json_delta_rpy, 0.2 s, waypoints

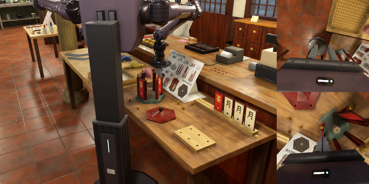R 440 -146 182, -1 0 -100, 17 99 0, 2. L 413 349 401, 0 -1 -100, 78 -63 0, 36. Base. Camera -1203 -502 826, 87 27 -41, 28 -96 -4

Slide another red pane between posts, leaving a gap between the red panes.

{"right": {"position": {"x": 0.4, "y": 0.0, "z": -16.7}, "rotation": {"roll": 0.1, "pitch": -0.3, "yaw": 0.0}, "grip": 0.00}, "left": {"position": {"x": -0.1, "y": -0.1, "z": 0.1}}, "base": {"forward": 0.0, "left": 0.1, "turn_left": 0.0}}
